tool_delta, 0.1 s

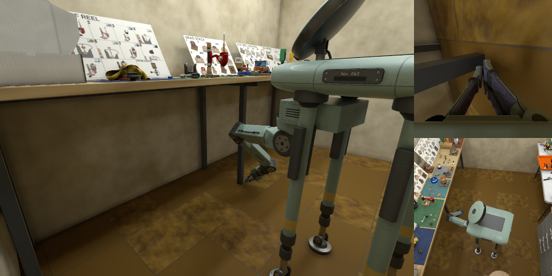R 279 750 1344, -51 71 49, 51 71 -49, 1. Base. Camera 802, -1 30 95, 100 2 0

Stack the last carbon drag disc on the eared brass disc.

R501498491500500500499
